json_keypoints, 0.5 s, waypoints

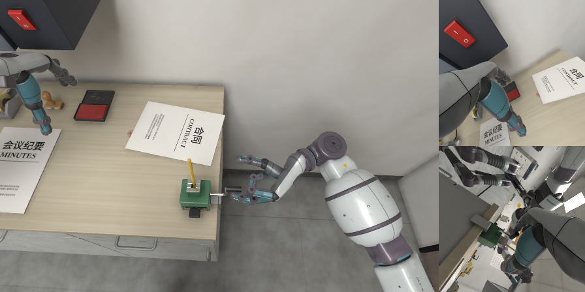R 599 -218 94, 14 99 0, -99 14 0, 58, tips 21 5 153, 21 111 155, 9 54 93. L 692 222 273, 0 0 -100, -100 0 0, 119, tips 22 14 152, 30 -130 154, 6 -130 154. Camera 335 -181 711, 50 4 -86, 5 -100 -1
{"right": {"points": [582.8, -336.5, 93.6, 637.5, -222.9, 94.0, 560.6, -212.4, 93.7], "thumb": [21.4, 4.8, 153.4], "index": [21.3, 111.5, 154.8], "middle": [8.8, 54.3, 93.0]}, "left": {"points": [692.1, 221.9, 392.5, 622.7, 221.8, 272.5, 761.7, 221.9, 272.6], "thumb": [21.5, 13.6, 151.9], "index": [29.9, -129.6, 153.6], "middle": [5.8, -130.1, 154.5]}}

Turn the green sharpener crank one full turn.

{"right": {"points": [573.4, -336.6, 101.8, 627.9, -222.9, 102.2, 551.6, -212.4, 101.9], "thumb": [21.8, 4.9, 153.5], "index": [21.4, 110.2, 154.9], "middle": [8.8, 54.3, 93.1]}, "left": {"points": [692.2, 221.9, 392.4, 622.8, 221.8, 272.4, 761.8, 221.9, 272.5]}}
